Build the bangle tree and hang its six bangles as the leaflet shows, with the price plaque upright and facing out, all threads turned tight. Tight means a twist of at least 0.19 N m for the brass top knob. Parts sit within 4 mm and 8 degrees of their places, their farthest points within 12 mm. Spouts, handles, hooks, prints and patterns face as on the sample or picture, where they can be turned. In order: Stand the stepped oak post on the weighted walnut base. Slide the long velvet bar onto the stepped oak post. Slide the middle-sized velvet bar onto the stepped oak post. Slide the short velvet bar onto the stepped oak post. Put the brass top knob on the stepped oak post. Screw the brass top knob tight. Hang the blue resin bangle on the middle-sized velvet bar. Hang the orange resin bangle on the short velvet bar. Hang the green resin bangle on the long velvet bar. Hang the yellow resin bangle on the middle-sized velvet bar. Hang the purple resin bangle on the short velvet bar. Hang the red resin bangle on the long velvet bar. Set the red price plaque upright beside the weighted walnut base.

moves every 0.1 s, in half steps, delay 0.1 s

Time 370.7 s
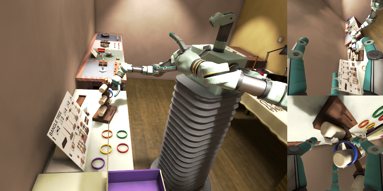C529 R451682573459567438516438423103t500440647i552530647m448530647e546642615 L534554436453507588582540541142t500582647i571459647m429459647e631559373

R550448548502500500500
R580454541512502502500e573478555
R608466519524504506500
R616490475540496512500
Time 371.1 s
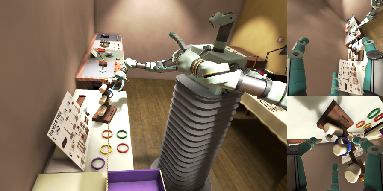C529 R459674581459568439515440422103t500440647i552530647m448530647e554637624 L534554436453507588582540541142t500582647i571459647m429459647e631559373

R603506431550486516500e558506515
R575520395554474518500e508516490
R547524378554466521500e470526470
R525526374550460522500e442532455
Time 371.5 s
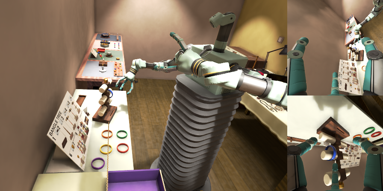C529 R477675573456578457525464410103t500440647i552530647m448530647e566638628 L534554436453507588582540541142t500582647i571459647m429459647e631559373

R511526376548456522500e431538439
R503524378546454524500e427546425
R497522380544454524500e429550411
R491522380544452524500e433550401
